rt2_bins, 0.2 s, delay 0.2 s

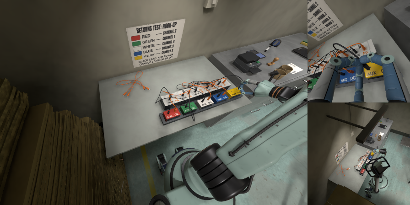R 295 -483 1011, 87 15 -46, -31 -55 -77, 0, tips 0 -1 133, 12 4 133, -8 6 132. Base. Camera 39 189 1503, 51 -17 -85, -31 -95 0

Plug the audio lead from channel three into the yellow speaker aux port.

0 128 128 128 128 128 128 255 128 128 128 128 128 128 128 128 128 128 128 128
